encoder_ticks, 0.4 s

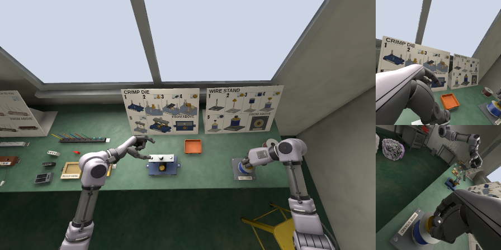R joints 6 27 99 66 -101 -82, 398 -319 116, 1 0 -100, -9 100 0, 24, tips 15 27 125, 22 66 126, 5 67 125, -11 40 66, -27 37 59. L joints -7 23 121 65 -62 25, 441 172 232, -7 -82 -57, -100 9 0, 37, tips 15 -11 125, 24 -81 126, 5 -44 74, -11 -40 66, -27 -38 59. Torso joints 578. Base. Head 0 62. Camera 225 0 872, 47 0 -88, 0 -100 0
2113,2360,3178,2796,896,1111,24,15,27,125,22,66,126,5,67,125,-11,40,66,-27,37,59,1972,2307,3421,2784,1339,2328,37,15,-11,125,24,-81,126,5,-44,74,-11,-40,66,-27,-38,59,578,0,0,2048,2049,2754

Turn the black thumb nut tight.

2143,2341,3149,2787,830,1046,6,16,40,122,22,60,124,5,61,124,-11,40,62,-27,37,56,1972,2308,3421,2786,1340,2328,36,15,-11,125,24,-81,125,5,-44,74,-11,-40,66,-27,-38,60,578,0,0,2048,2048,2754
